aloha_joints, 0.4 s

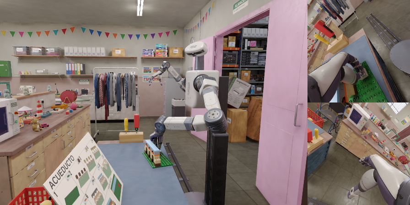R joints -44 73 89 122 92 -98 15, 339 -477 452, 0 0 -100, 100 0 0, 96, tips 15 -12 123, 21 106 124, 4 106 125, -13 107 122, -28 104 102. L joints 11 60 -39 116 78 -54 -47, 373 212 56, 0 0 -100, -21 98 0, 3, tips 15 -40 123, 23 -58 124, 6 -58 124, -10 -40 64, -21 -39 58. Torso joints 800. Base. Camera 491 1399 522, -7 -99 -13, -100 7 0
[0.192, 1.055, -0.683, 2.021, 1.365, -0.935, -0.812, 0.03, 0.015, -0.040, 0.123, 0.023, -0.058, 0.124, 0.006, -0.058, 0.124, -0.010, -0.040, 0.064, -0.021, -0.039, 0.058, -0.769, 1.274, 1.560, 2.132, 1.606, -1.712, 0.266, 1.00, 0.015, -0.012, 0.123, 0.021, 0.106, 0.124, 0.004, 0.106, 0.125, -0.013, 0.107, 0.122, -0.028, 0.104, 0.102, 0.800, 0.000, 0.000, 0.000]

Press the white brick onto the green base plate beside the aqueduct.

[0.189, 1.038, -0.692, 1.987, 1.366, -0.927, -0.838, 0.13, 0.015, -0.034, 0.124, 0.024, -0.062, 0.126, 0.006, -0.060, 0.125, -0.010, -0.040, 0.066, -0.021, -0.040, 0.061, -0.772, 1.282, 1.555, 2.130, 1.603, -1.707, 0.272, 1.00, 0.015, -0.012, 0.123, 0.021, 0.106, 0.124, 0.004, 0.106, 0.125, -0.013, 0.107, 0.122, -0.028, 0.104, 0.102, 0.800, 0.000, 0.000, 0.000]
